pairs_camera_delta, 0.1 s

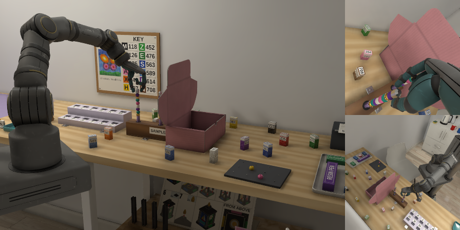R -134 -99 1458, 0 96 28, 100 1 -5, 9, tips 8 23 105, 19 52 105, 5 37 59. Base. Camera 498, -1 -96 -28

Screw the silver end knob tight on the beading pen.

grip=-8 thumb thumb_x=-6 thumb_y=+6 thumb_z=+0 index index_x=+5 index_y=-6 index_z=+0 middle middle_x=+0 middle_y=+0 middle_z=-1 | base forward=+0 left=+0 turn_left=+0.0
